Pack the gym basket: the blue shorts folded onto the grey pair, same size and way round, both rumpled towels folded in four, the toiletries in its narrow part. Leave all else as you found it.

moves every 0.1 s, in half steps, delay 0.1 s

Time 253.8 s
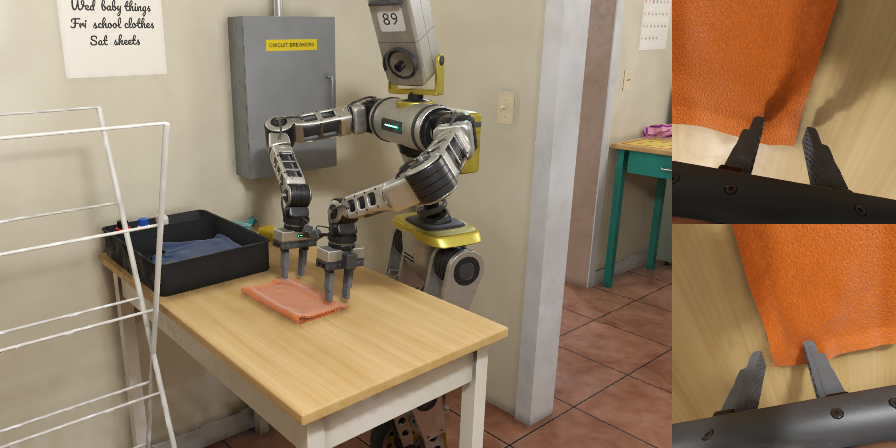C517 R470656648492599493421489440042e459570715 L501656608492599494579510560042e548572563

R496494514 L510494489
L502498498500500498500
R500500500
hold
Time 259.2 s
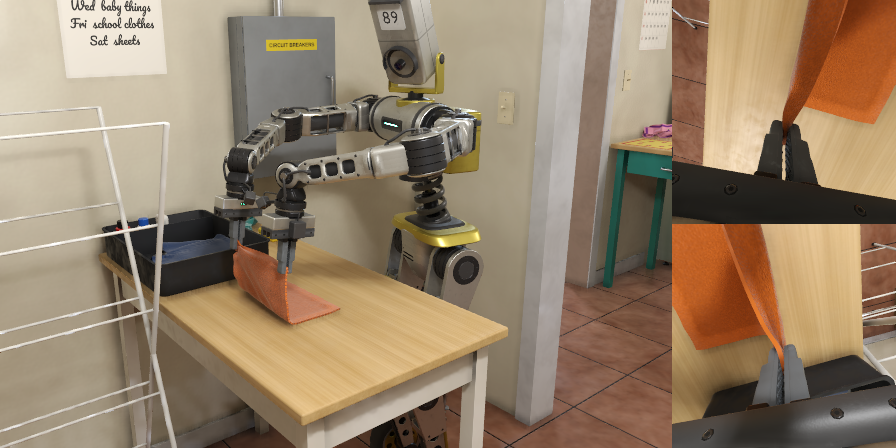C517 R437629626489599492422486439004e465562698 L471629582489599491578514561005e544559563

R529534523495500505500 L531534523495500505500
R531536523497500506500 L531538523495500505500
R531534523497500504500 L529536521497500506500
R531536523497500504500 L531536523497500504500
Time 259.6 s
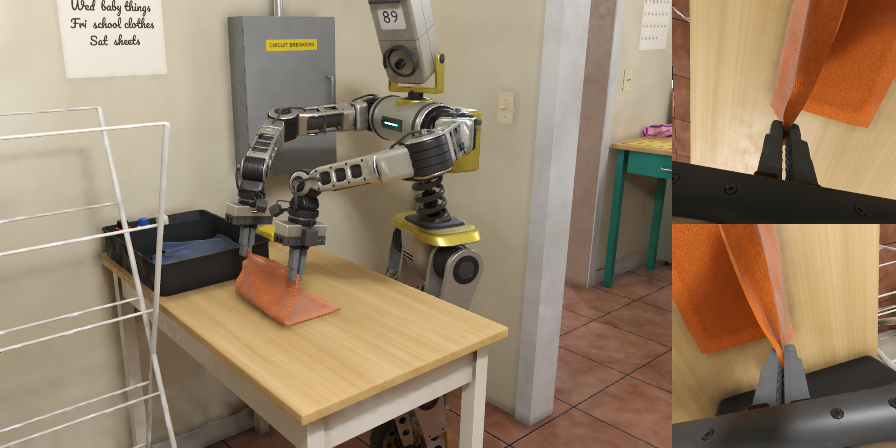C517 R442635630486598489422482440004e462563705 L476634586486598489578518560005e547560562

R527534522497500504500 L527532520497500504500
R523530520497500504500 L524530518
R524530518e496500516 L524530518498500502500
R524530518498500502500 L524532518498500502500
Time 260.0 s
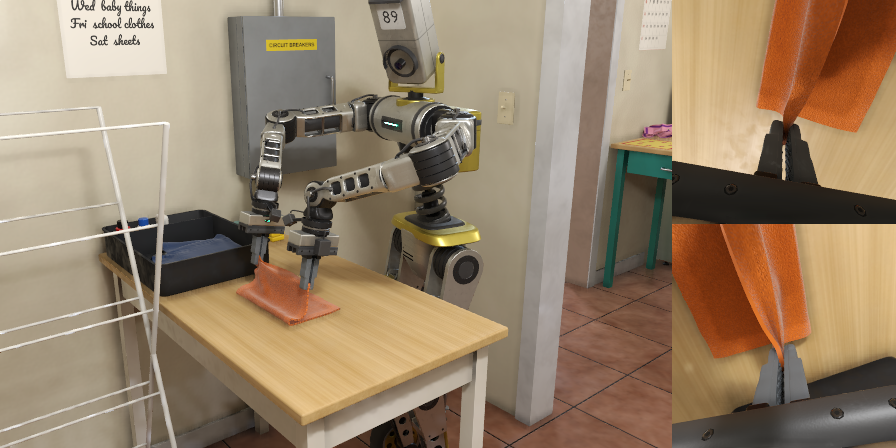C517 R449643635483598487423478440004e460565710 L483643591482598487577522560005e549563561

R522528518 L524530516498500502500
R522528518498500502500 L522528516498500502500
R520528515 L520528515
R518526515500500502500 L520526515
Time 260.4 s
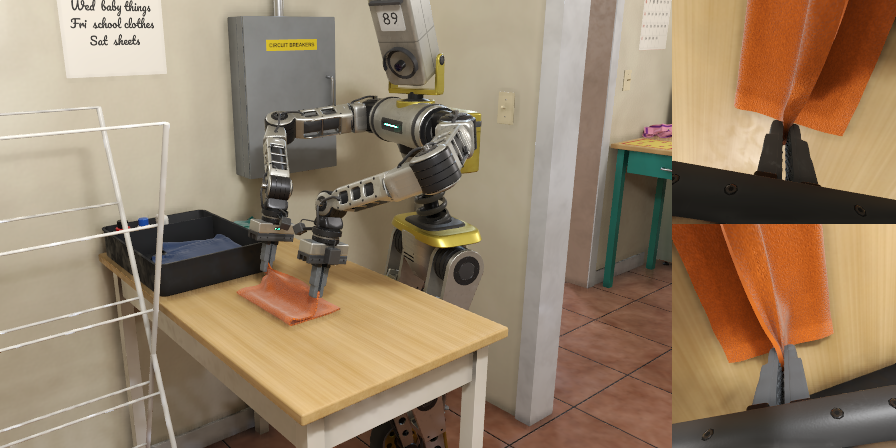C517 R454649639482597486423477441004e459566713 L488649595481597485577524559005e550567561

R518524515 L520524513
R518524513 L518524513
R516524513 L514524512
R513524510 L513524510
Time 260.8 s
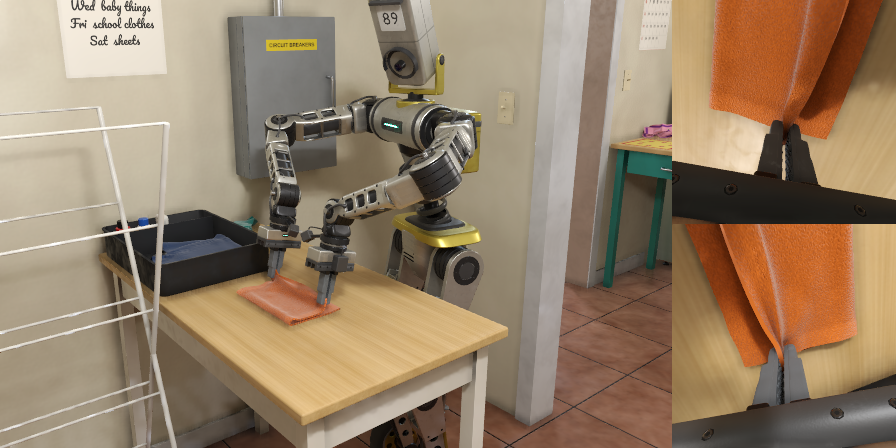C517 R458655642481597485423476441004e459569714 L492655598481597485577524559005e550570562

R507514505
R502504502 L502504500
hold
hold
R500498500503500496518 L502500500502500498517
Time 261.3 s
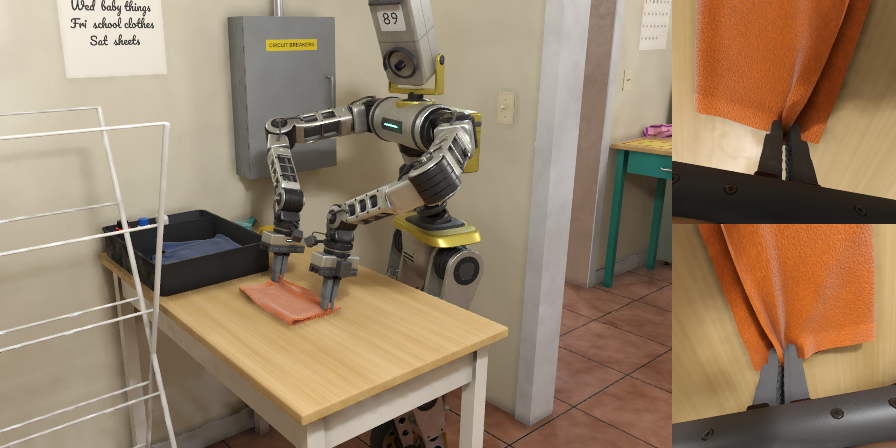C517 R460658644481597485423476441004e459571714 L494658599481597485577524559005e550572562

R502496500505500495500 L504498503505500495500
R504496501505500493500 L503496505507500493500
R504496501505500493529 L503494505507500493528
R508496503505500493500 L505496505505500495500e496488499
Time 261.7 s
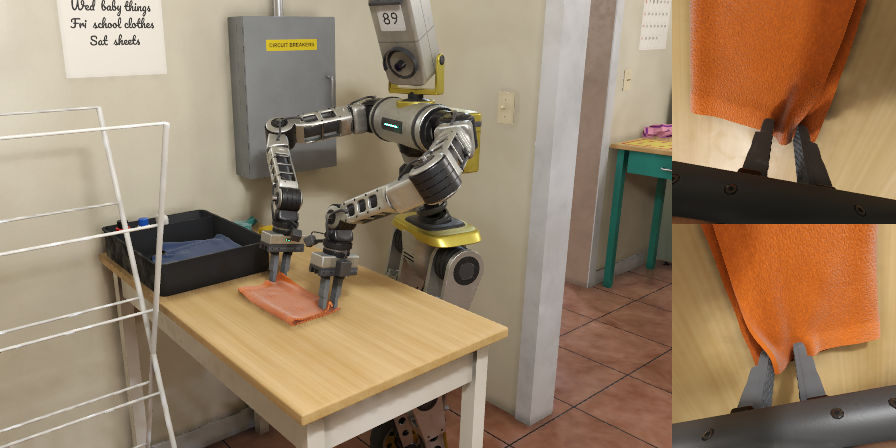C517 R460657644485598488422481440022e459571714 L494658600484598488578520560022e550572562

R509496505505500495500 L507496507505500495500e496490499
R509498507505500495500 L509498507505500493500
R509498507503500494522 L509498505503500494522
R507496505503500496500 L507496505503500496500
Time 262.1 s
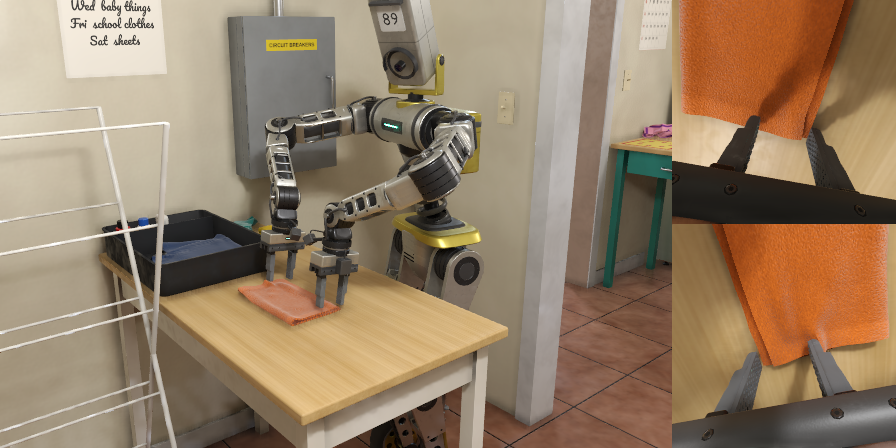C517 R462657645489599492422487439051e459571714 L496657601489599492578514561050e550570562

R507498505503500496500 L507496505503500496500
R507498505503500496500 L507498505503500496500
R505498505503500496500 L505500505503500496500
L504500503
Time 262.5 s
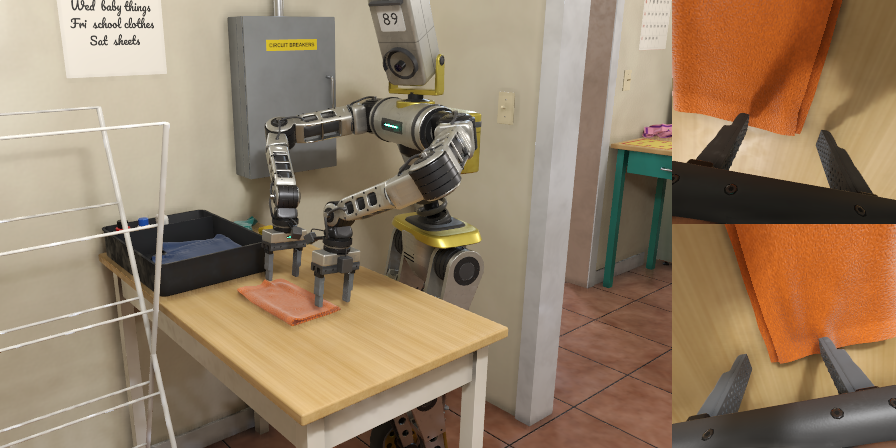C517 R464656646492600494421490439073e459570714 L497656602492599494579510561072e550570562

hold
hold
hold
R503484494500510500500e501488494 L501482496507500497500
R504466488500520498500e500476490 L502466490511500494500
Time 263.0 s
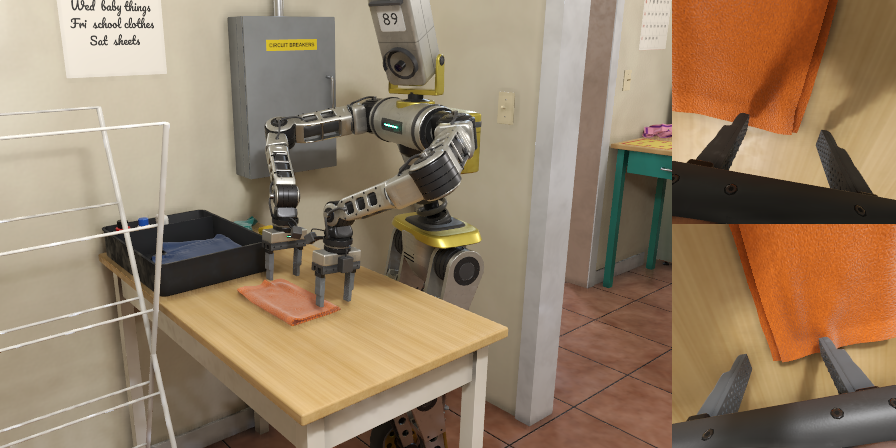C517 R464656646493600495421491439073e459570714 L498656602492600494579509561072e550570562

R504460486498524498500 L502460488513500494500
R504464486500524498491 L502460486513500496468
R502472484500526498500 L503464482510500500500
R501486480500530498500 L508474477508500503500
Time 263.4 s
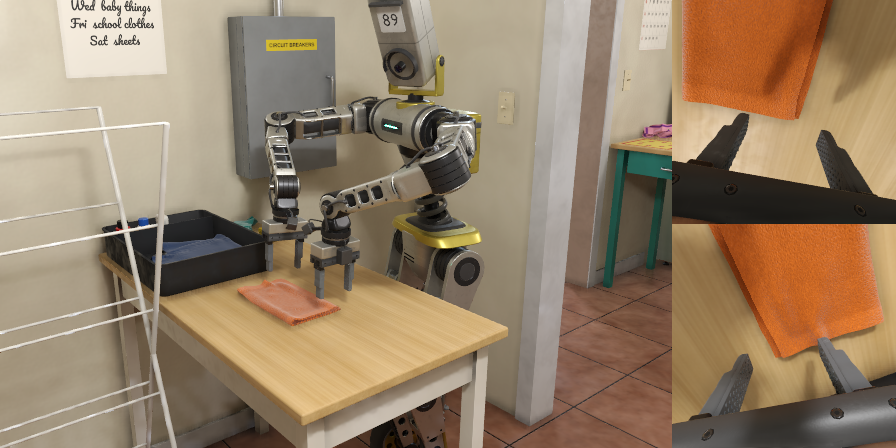C517 R465649644493600495413492451070e459566712 L498649600496600503579502561072e555566560

R499492478500532498500 L508478475507498505500
R499492480501532496500 L506476475509498505500
R499492480501532496500 L506476475507498505500
R499494480500534498500 L506476475507498507500
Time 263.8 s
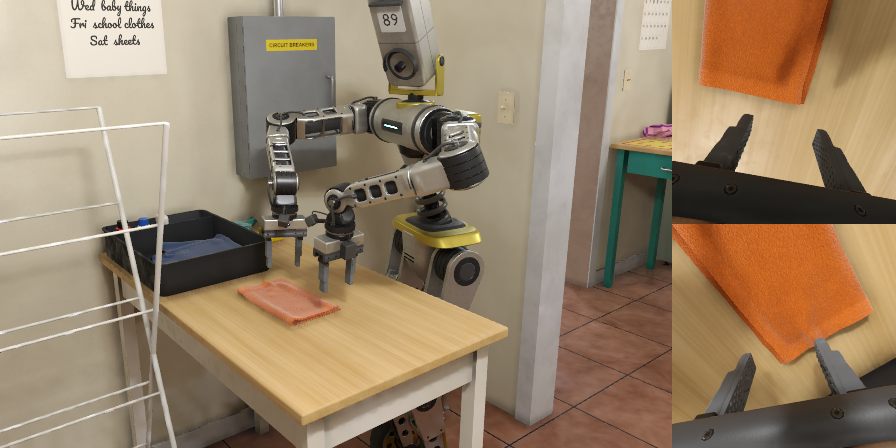C517 R465646639495600497403494475064e461566708 L500642595493599510578499562049e564564558

R501494480500534498500 L506476475507498507500
R499492480501532496500 L506476473507498505500
R499492480501532496500e509498479 L506476475507498505500
R499492480500532498500e509496479 L508476475507498505500
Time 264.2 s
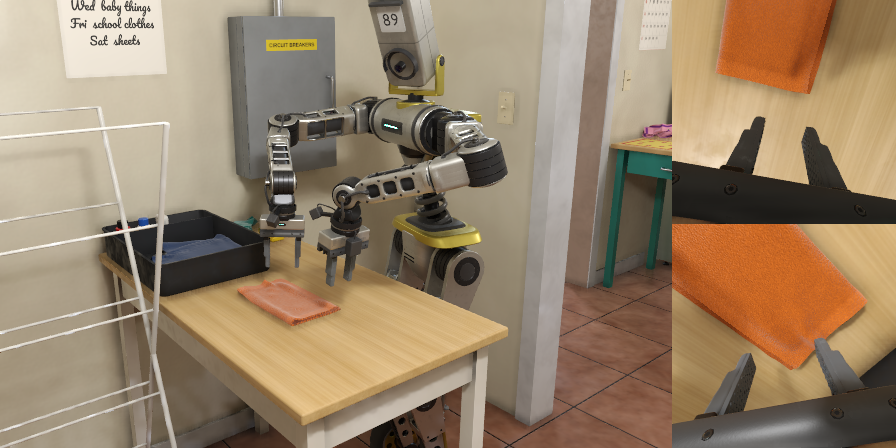C517 R465644635496600499400496500064e462567704 L501637589488598515578500563040e573563557

R499492478500532498500e511498479 L508476475507498505500
R499492478501532496500e511500479 L508476475509498507500
R499492480501532496500 L506476475509498507500
R499492482500530498500 L506478475507498505500
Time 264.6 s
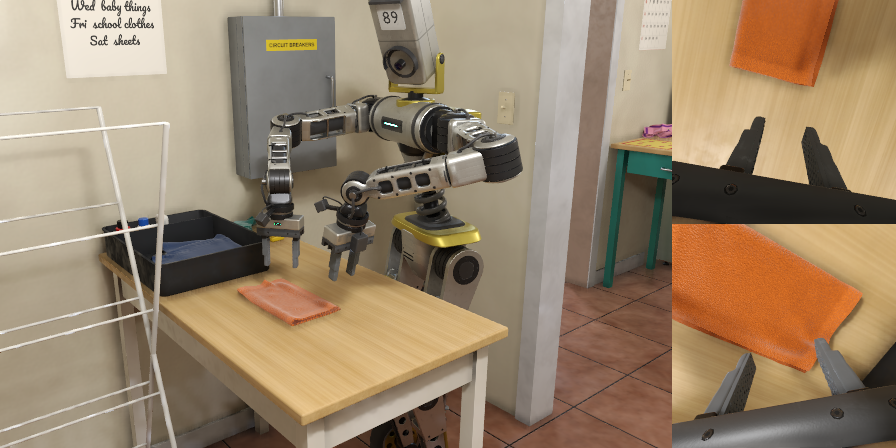C517 R465642631499600500402499522064e465566699 L503632584484597520577500564040e581561558

R500494488500518498500 L502486484
R501500496500506500500
hold
R500500500
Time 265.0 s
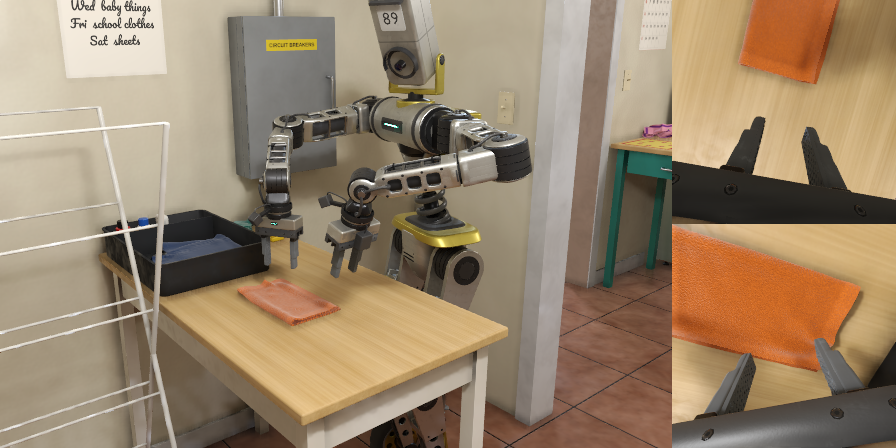C517 R465641627500600501408500539064e466567697 L504628580480595524576499565040e585561558

R500500498500502500503
R504510488500514500500
R507520479500526500500
R510526473500532500500
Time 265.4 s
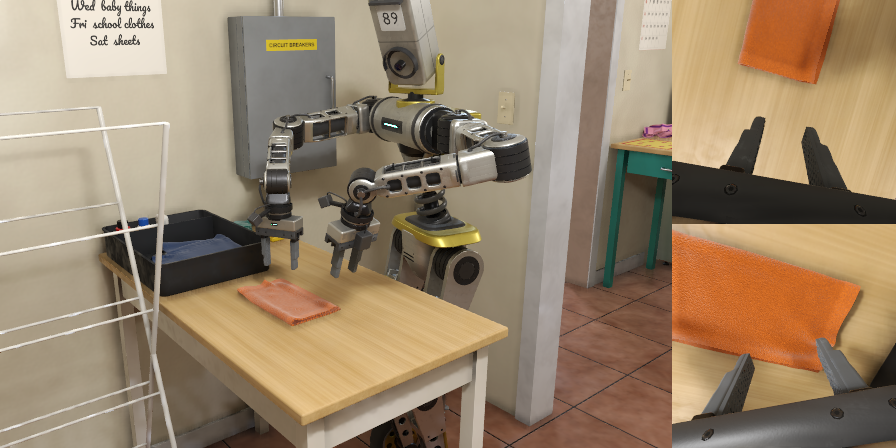C517 R465642626500600500410500543067e467568696 L504629580480595524576499565040e584561558

R510526473500534500500
R510524473498534500500
R508524473498534500500
R508524473500534500500
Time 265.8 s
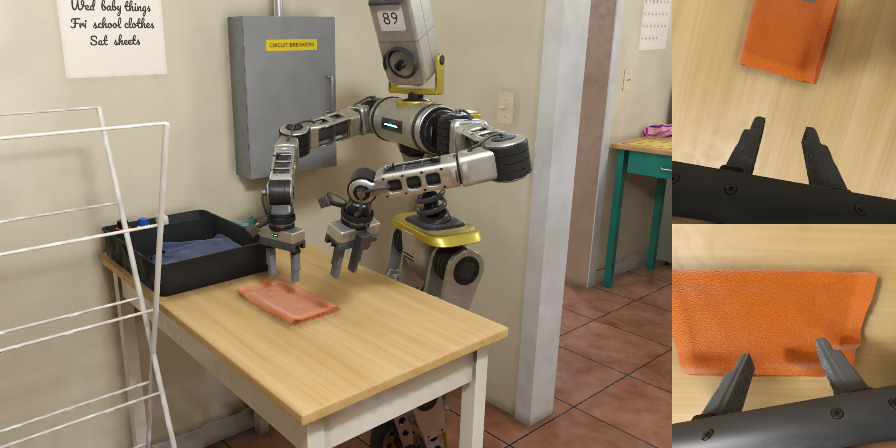C517 R467647621500600500423500564067e472572690 L504629580480595524576499565040e584561558

R510526475500530502500
R506524485500518502500
R501522494
R500524500
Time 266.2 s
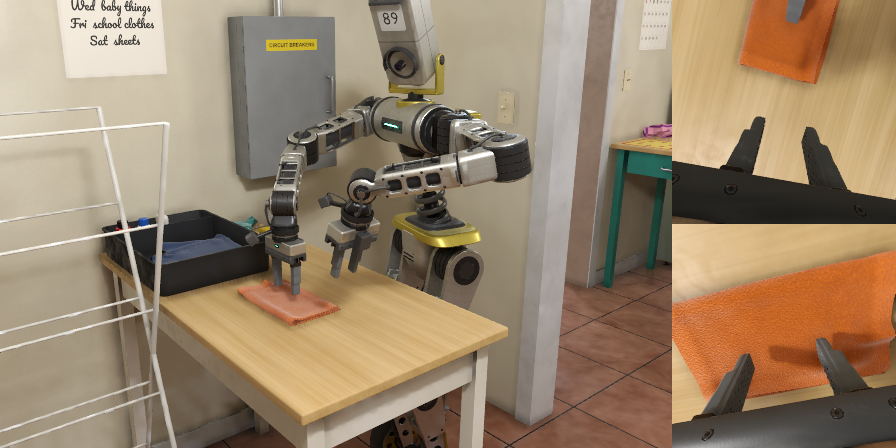C517 R469653616500600500438500579067e478576684 L504629580480595524576499565040e584561558

R500524500
R500524500
R500522500
R500512500
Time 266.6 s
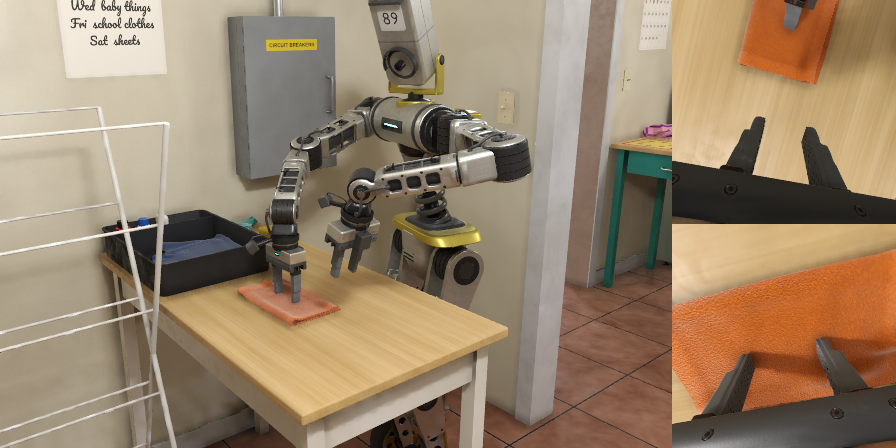C517 R469657616500600500439500579067e480580683 L504629580480595524576499565040e584561558

R500504500500500500497
R500504500500500500490 L500500500
R500504500500500500505
R500504502500500500509
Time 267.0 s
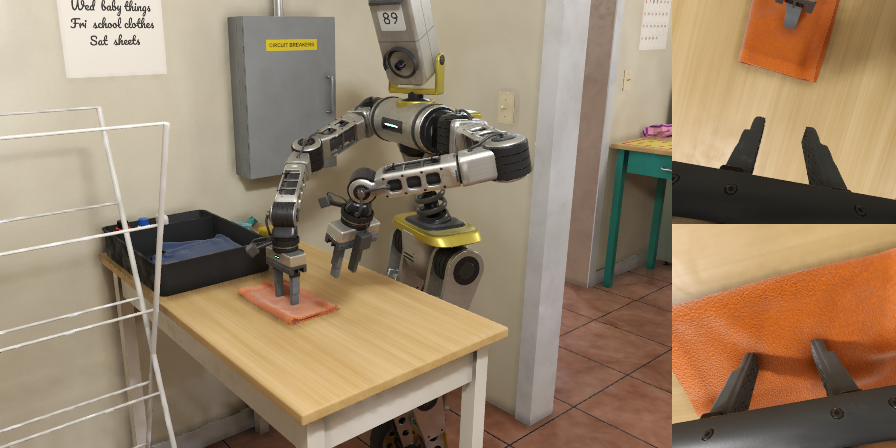C517 R469659616500600500438500579057e481581683 L504629580480595524576499565040e584561558

hold
hold
hold
R500504502500500498492
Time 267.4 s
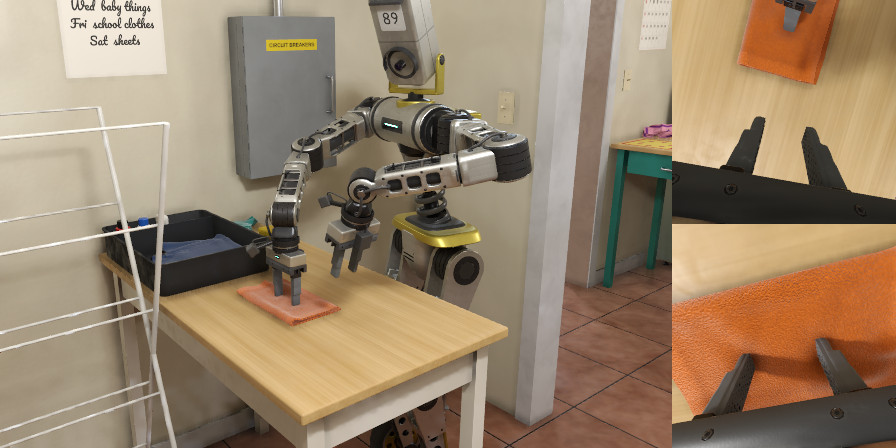C517 R469659616500600500438500579066e480581683 L504628580480595524576499565040e584561558

hold
hold
R500504502500500500493
hold
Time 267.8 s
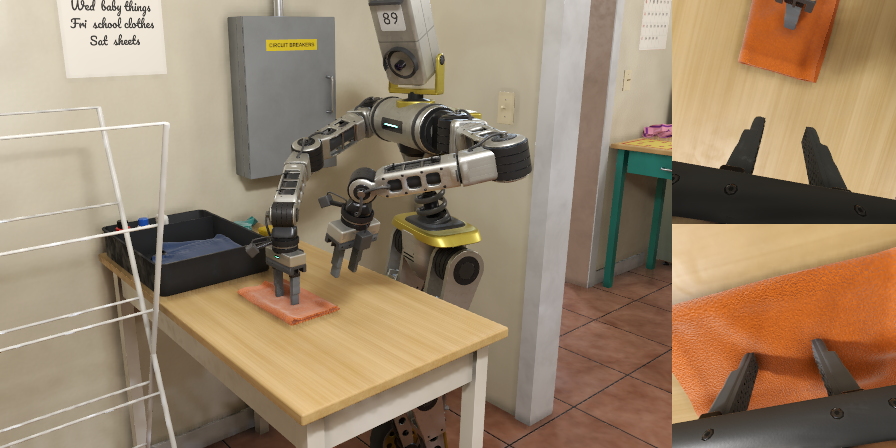C517 R469659616500600500438500579058e480581683 L504628580480595524576499565040e585561558

hold
R500504500500502500493
hold
hold
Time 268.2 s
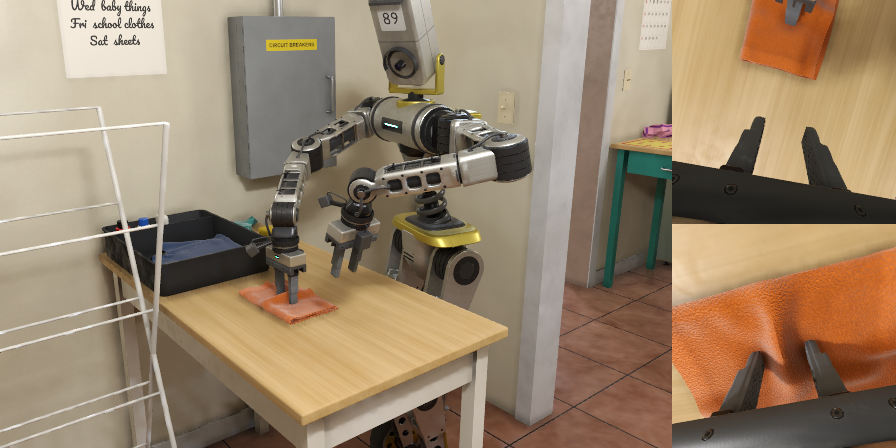C517 R469659616500600499439500579044e480581683 L504628580480595524576499565040e585561558

R500504502502500500493
hold
hold
hold
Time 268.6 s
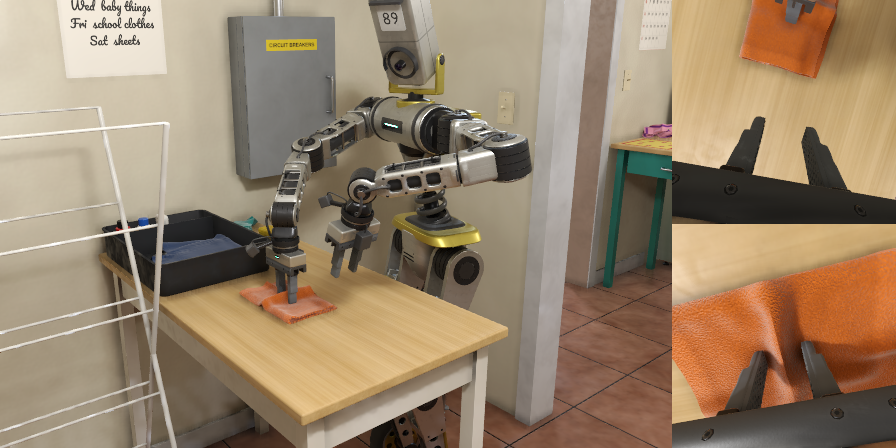C517 R469659616500600500439500579038e481581683 L504628580480595524576499565040e585561558

R500504502500500500493
hold
hold
hold
R500504500500500498492
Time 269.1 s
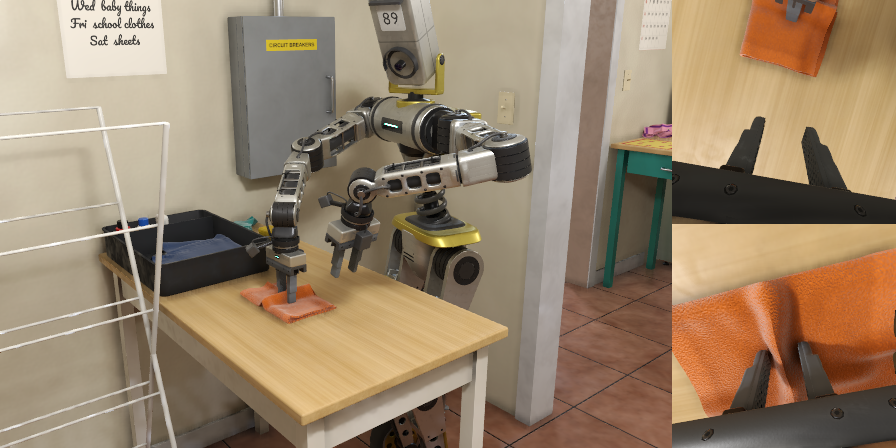C517 R469659616499600500439500579031e480581683 L504628580480595524576499565040e584561558

hold
hold
R500504502
R500504502500500500493
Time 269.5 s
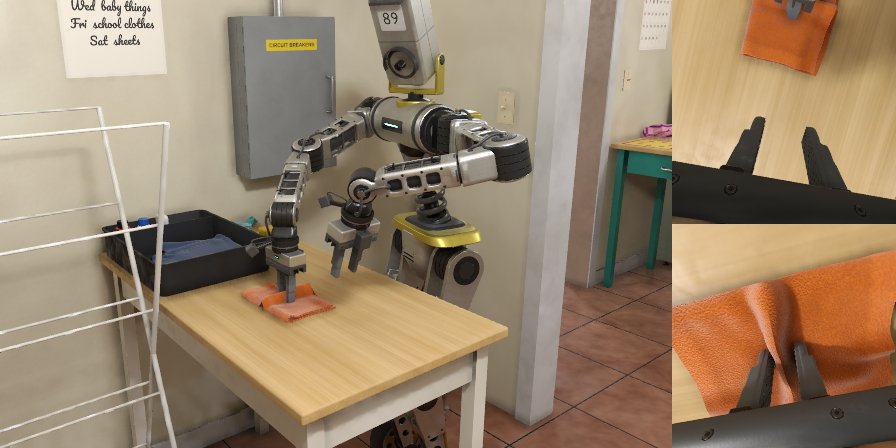C517 R469659616500600500439500579023e481581683 L504628581480595524576499565040e584561558

hold
hold
hold
R500504500500500500493
hold
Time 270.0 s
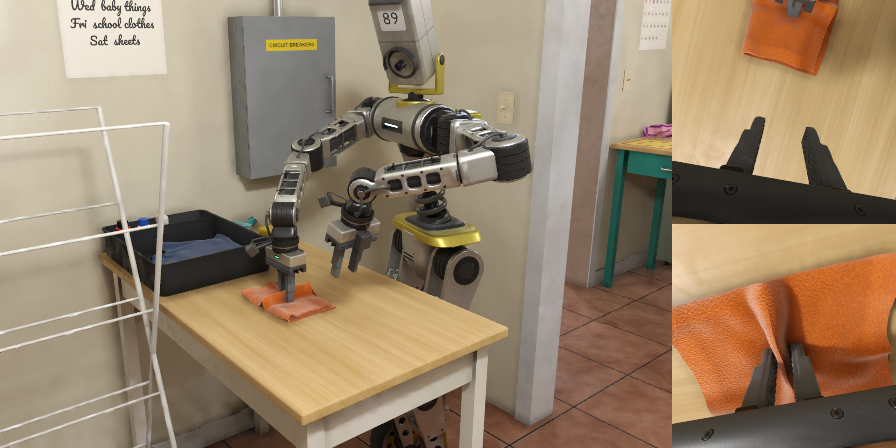C517 R469659616500600500439500579017e480581683 L504628580480595524576499565040e585561558

hold
hold
R500504502500500500494
R500504502500500500494e498494498
hold
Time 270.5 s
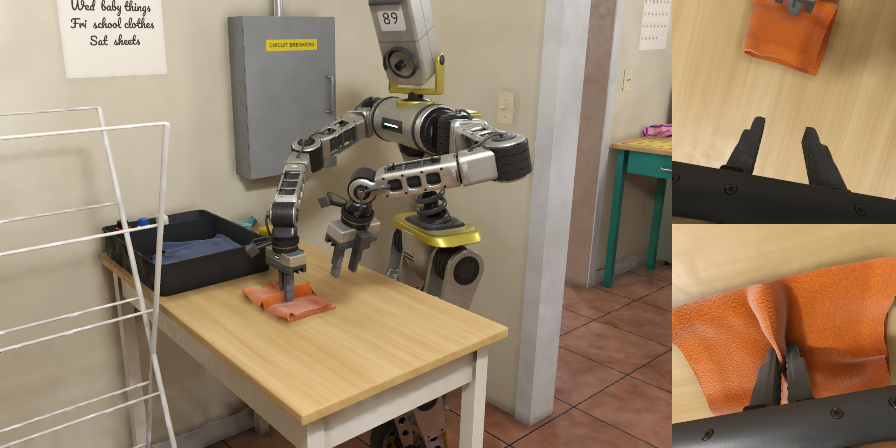C517 R469659616500600500439500579008e480581683 L504628580480595524576499565040e584561558

hold
hold
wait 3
R500490502
R498476502
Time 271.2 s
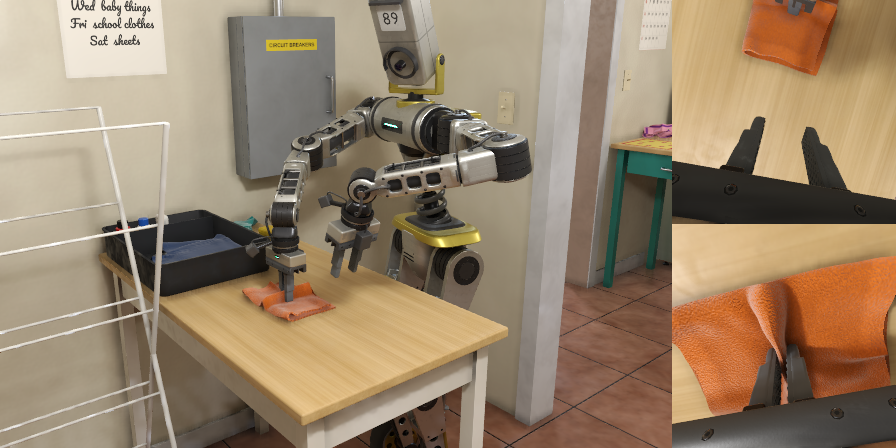C517 R469659616500600500439500579008e480580683 L504628580480595524576499565040e585561558

R498468502
R500466502
R497466504
R497466504
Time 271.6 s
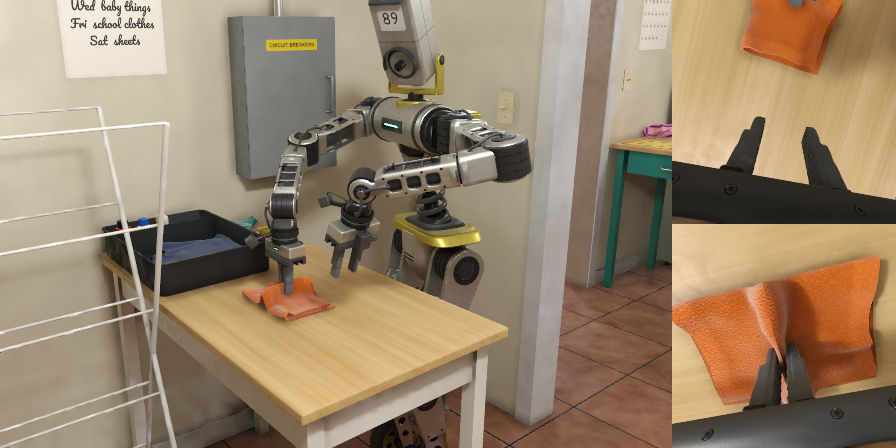C517 R469653616500600500439500579008e477576684 L504628580480595524576499565040e585561558

R500466502
R500468502502502498500
R498480500
R500494500500500500500
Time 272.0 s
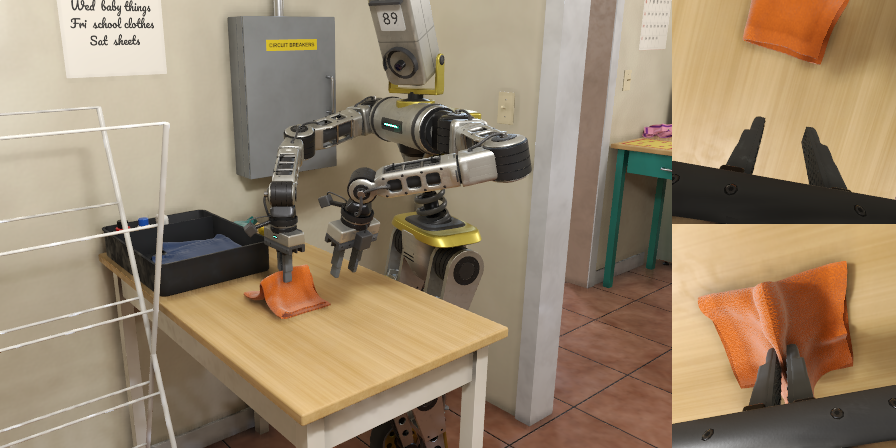C517 R468646617500600500439500579008e475572686 L504628580480595524576499565040e585561558

hold
hold
hold
R500496500
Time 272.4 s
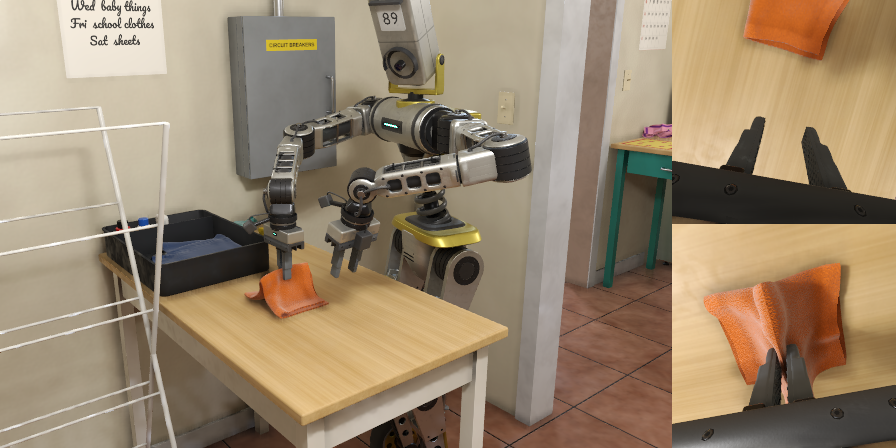C517 R468645617500600500439500579008e475572686 L504628580480595524576499565040e585561558

R500478500
R500460500
R498450502e489466506
R498450502e491466507
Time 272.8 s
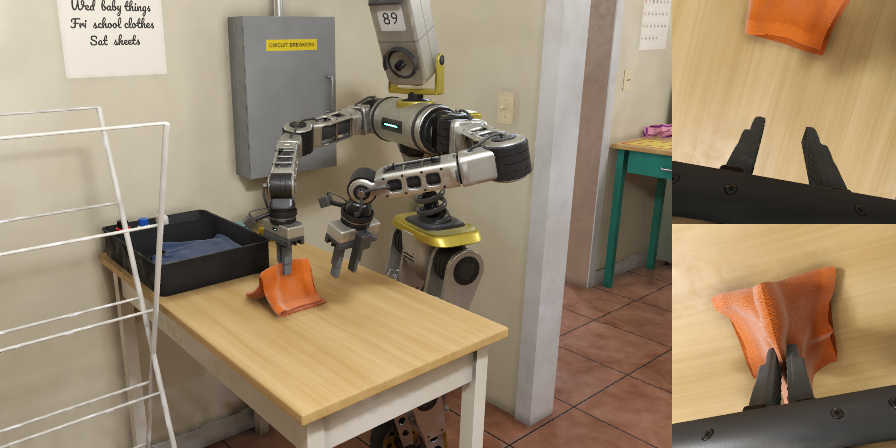C517 R468642617500600500439500579008e474569687 L504628580480595524576499565040e585561558

R498450502e493472505
R500450502500498500500e493468507
R495452509500496500500e490470513 Le500496500
R487454516500494500500
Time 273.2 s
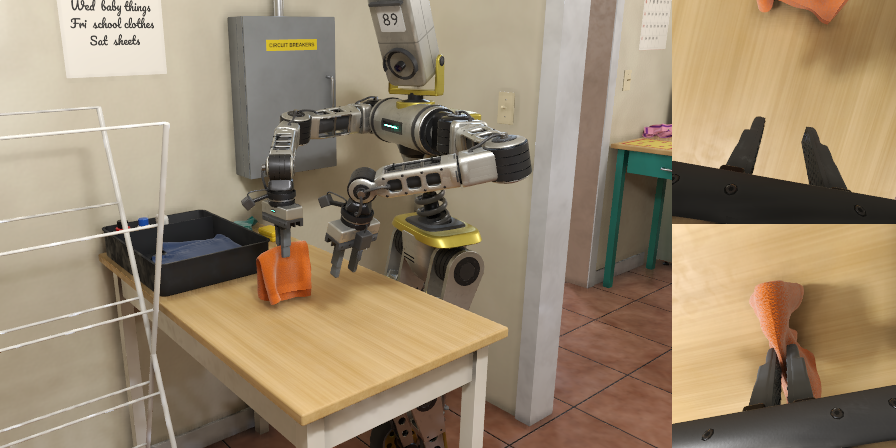C517 R468629617500600500439500579008e472562688 L504628580480595524576499565040e585562558

R485454518500492500500
R487456518500492500500
R487454518500492500500
R485456520500492500500
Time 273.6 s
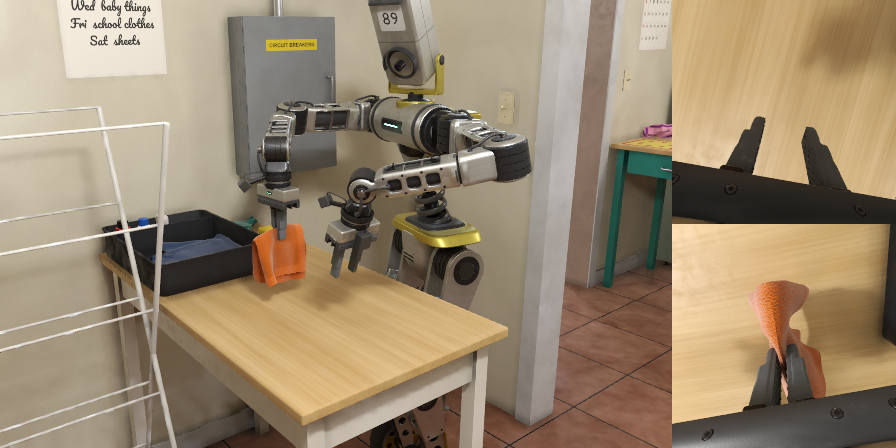C517 R465619621500600500435500576008e469556692 L504629580480595524576499565040e584561558

R480460525502490500500
R475464533502486500500
R472466536500484498500
R472466536500484498500
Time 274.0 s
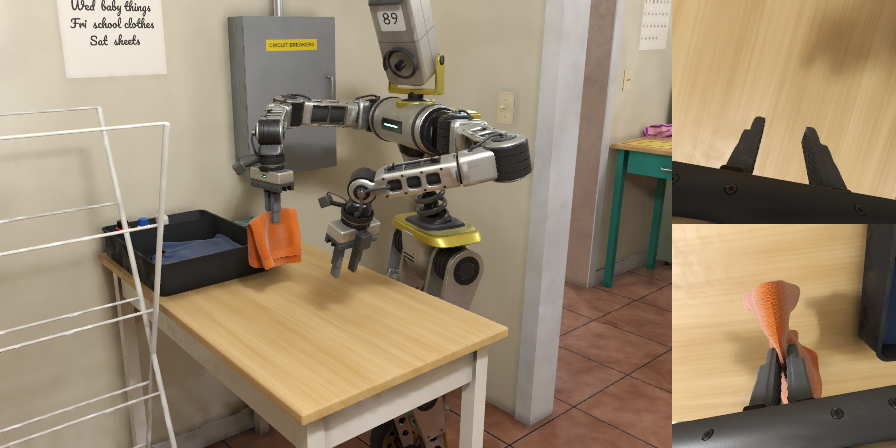C517 R460610626499600500429499571008e466552698 L504629580480595524576499565040e585561558

R474466536500484500500e487478534
R477470533500484500500e489480531
R483480520e495488517
hold
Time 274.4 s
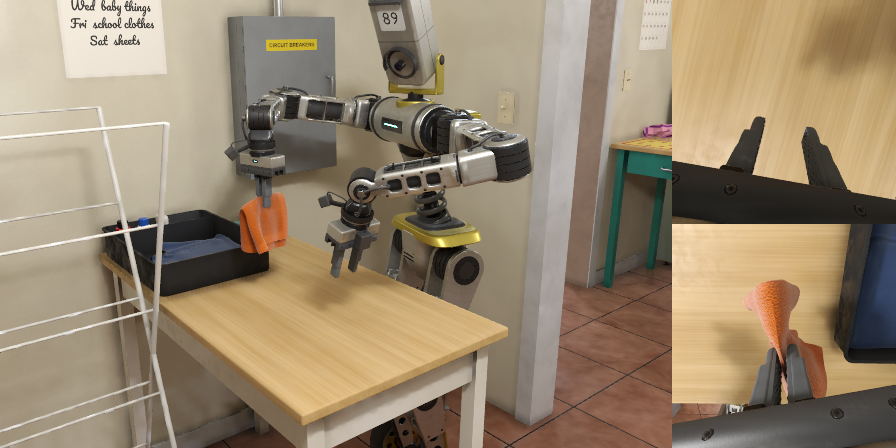C517 R455604633500600500422500563008e462548706 L504628580480595524576499565040e585561558

hold
hold
R500500502500498500500
hold
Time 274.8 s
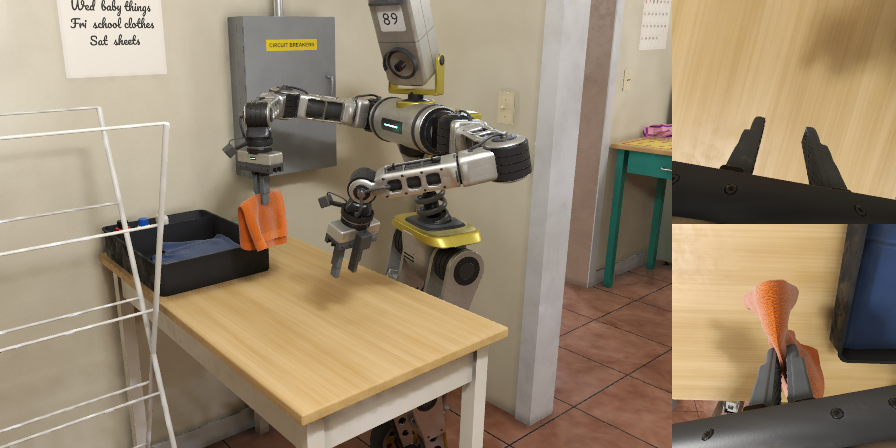C517 R454602635500600500421500561008e462547706 L504628580480595524576499565040e585561558

hold
hold
hold
hold
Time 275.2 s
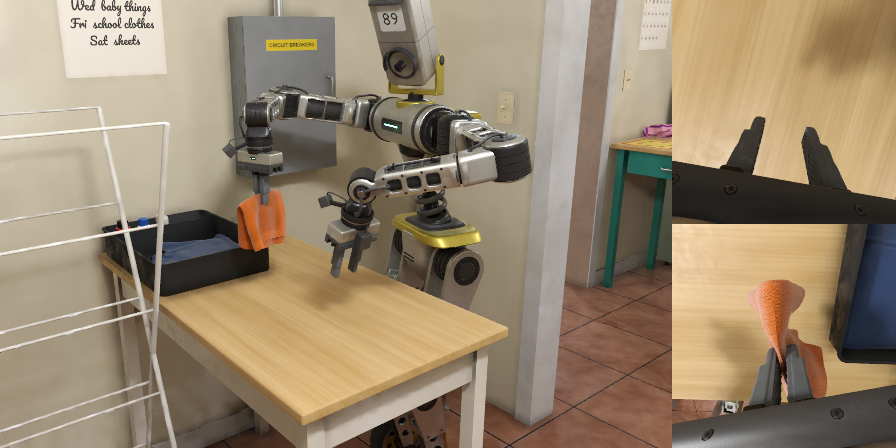C517 R454602635500600500421500561008e462547707 L504628580480595524576499565040e585561558

hold
hold
hold
hold
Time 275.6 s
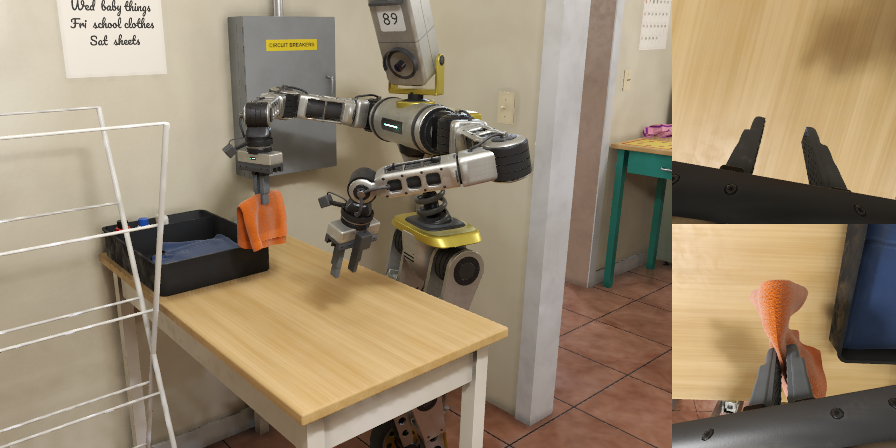C517 R454602635500600500421500561008e462547707 L504628580480595524576499565040e585561558

hold
hold
hold
hold
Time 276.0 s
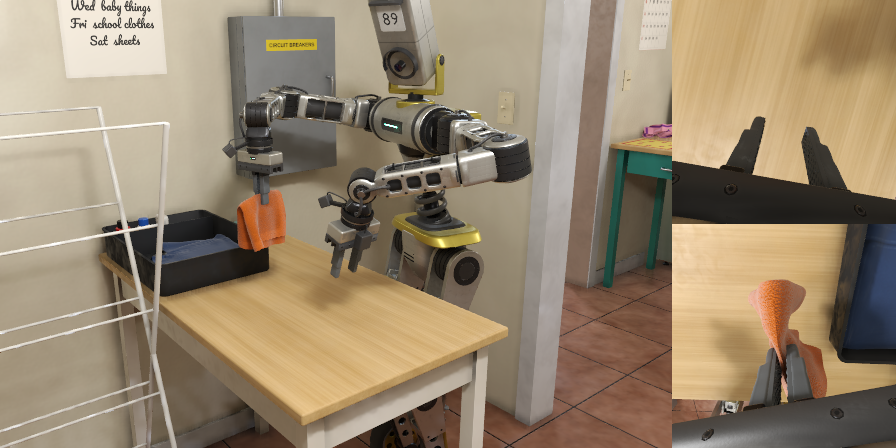C517 R454602635500600500421500561008e462547707 L504628580480595524576499565040e585561558

hold
hold
hold
hold
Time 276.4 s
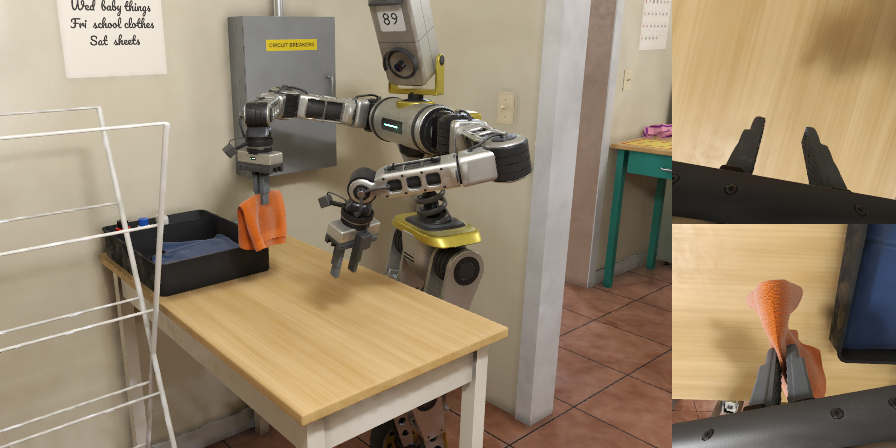C517 R454602635500600500421500561008e462547707 L504628580480595524576499565040e585561558

hold
hold
R500500500500500502500
R489498508500512502500
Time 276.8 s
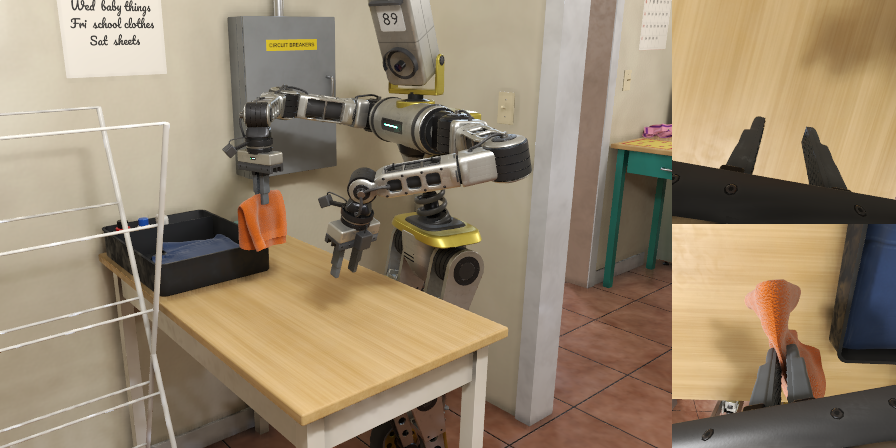C517 R454602635500600500421500561008e462547707 L504628580480595524576499565040e585561558

R477496519498524502500
R472494522496528501500
R472494522496530501500
R473494520497530504500
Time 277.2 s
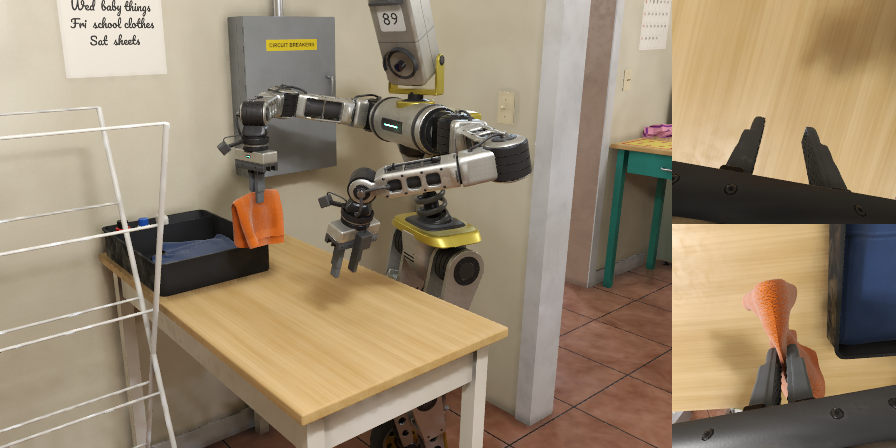C517 R451602637499600499428500570008e461547710 L504628580480595524576499565040e585561558

R472494522497530504500
R472494522496532501500
R470494522496532501500
R472494522497532504500e497490520
